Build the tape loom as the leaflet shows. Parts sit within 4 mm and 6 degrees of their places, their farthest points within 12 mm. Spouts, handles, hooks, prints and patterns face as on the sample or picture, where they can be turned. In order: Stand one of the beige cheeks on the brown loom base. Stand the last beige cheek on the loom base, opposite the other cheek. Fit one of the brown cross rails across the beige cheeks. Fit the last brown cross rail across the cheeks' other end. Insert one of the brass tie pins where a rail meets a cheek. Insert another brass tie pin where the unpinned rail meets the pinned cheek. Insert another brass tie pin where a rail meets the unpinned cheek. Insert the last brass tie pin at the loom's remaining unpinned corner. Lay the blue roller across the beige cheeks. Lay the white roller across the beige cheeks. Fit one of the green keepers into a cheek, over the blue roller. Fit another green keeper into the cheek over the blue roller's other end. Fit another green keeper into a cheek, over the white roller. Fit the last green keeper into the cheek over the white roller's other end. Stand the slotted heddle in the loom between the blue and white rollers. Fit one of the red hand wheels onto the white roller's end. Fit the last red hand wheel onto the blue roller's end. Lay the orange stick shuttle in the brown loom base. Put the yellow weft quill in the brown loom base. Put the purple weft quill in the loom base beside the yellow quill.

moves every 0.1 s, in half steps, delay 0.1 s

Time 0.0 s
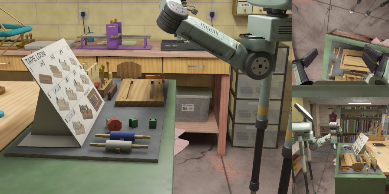C517 R538555663500600500513500401120e524524579

hold
B504503496
B514509485
B528517471
B540524458
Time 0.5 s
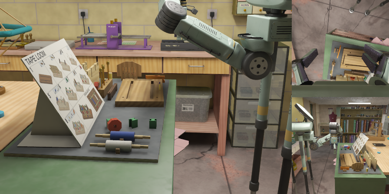C517 R538555664500600500510500401120e522524580

B546527452
B547528451
B543525456
B534520465
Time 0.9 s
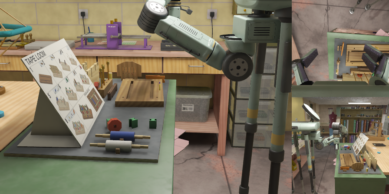C517 R531555667500600500496500400120e506524585

B519512479
hold
hold
hold
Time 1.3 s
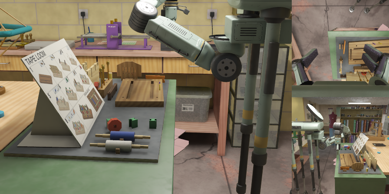C517 R529555668500600500491500400120e497524589

hold
hold
hold
R494488498500498500460
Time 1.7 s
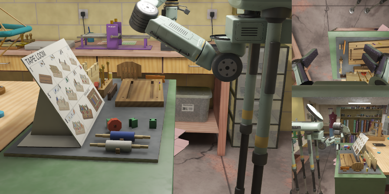C517 R529555668500600500491500400120e498524589

R485478494500496500460
R465476484500488500460
R442482474500480500460
R428494469500470500460
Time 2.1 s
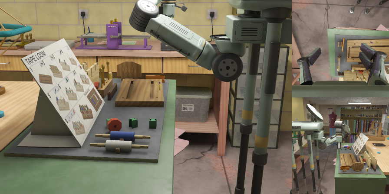C517 R524551666500600500497500400102e498523587

R427504468500466500460
R428510469500462500460
R428512469500462500460
R427514468499462502463
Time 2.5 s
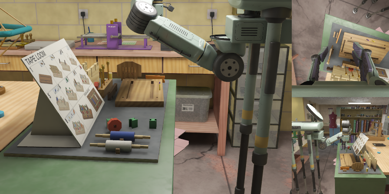C517 R509552659500600500523500403066e496524577

R427514468499462502500
R430514470500462500500
R428516469500462500500
R428514469500462500500
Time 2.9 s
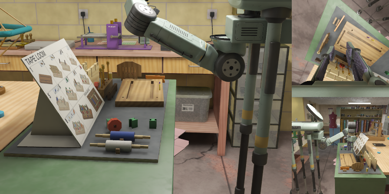C517 R493555652500600500549500413033e495525568

R428514469499462502500
R430514470499464502500
R431516469499462502500
R428516469500462500500
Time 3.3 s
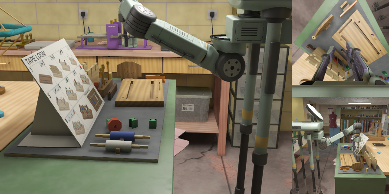C517 R478558646500600500571500430034e495526563

R428514469502462501500
R428514469502462501500
R431514469499462502500
R430514470499462502500
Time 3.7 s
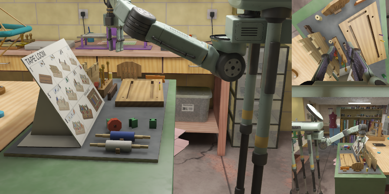C517 R463561639501600500588500453034e494528559

R430516470499464502500
R430520470500464500500
R430524470502464501500
R434532471500470503500
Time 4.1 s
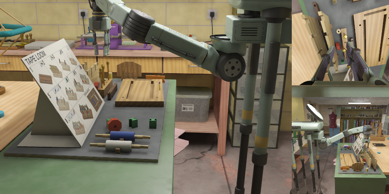C517 R448565632501600500598499479034e494529559

R445538477499482502500
R462538484499490502500
R480534493
R492524497
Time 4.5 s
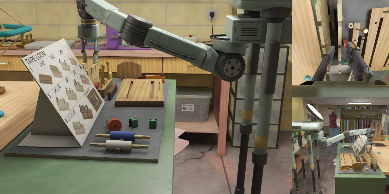C517 R437573628500600500600500491034e492533560

R498514499
hold
hold
hold
R503508500501500498500
